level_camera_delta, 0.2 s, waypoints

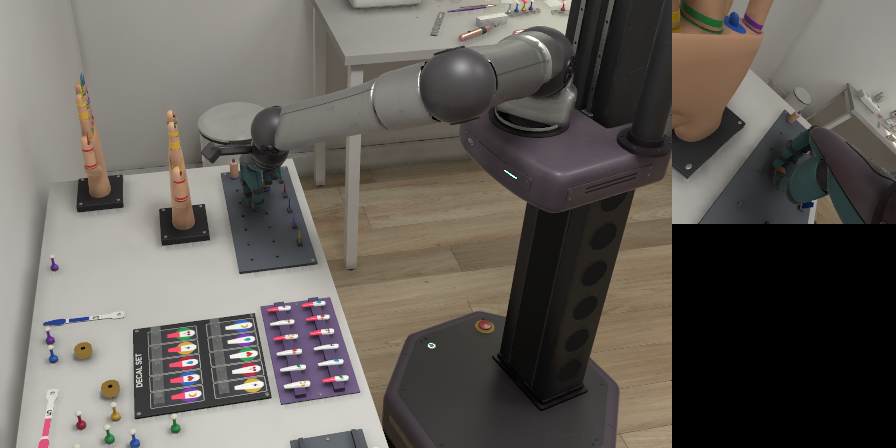R -139 840 1237, 0 100 0, -31 0 95, 6, tips 15 36 124, 24 56 126, 6 58 125, -10 41 58, -21 41 53. Base. Camera 1629, 1 58 81, 100 -1 0

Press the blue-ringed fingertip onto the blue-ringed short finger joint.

R500492500500500500494t501511497i499494498m500495498r500500500l500500499
